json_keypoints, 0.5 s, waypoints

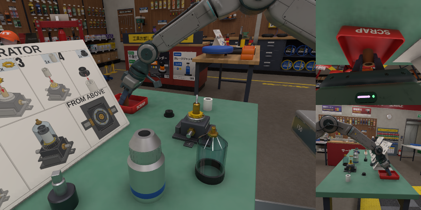R 812 -68 827, 53 -5 -84, 8 100 -1, 30. Camera 518 579 1085, 21 -90 -38, -98 -22 -3
{"arm": {"points": [748.3, -61.8, 928.4, 810.4, -92.7, 827.2, 814.2, -42.5, 826.8]}}

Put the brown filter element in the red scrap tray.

{"arm": {"points": [748.3, -61.8, 928.3, 809.5, -103.7, 827.3, 815.0, -31.5, 826.7]}}
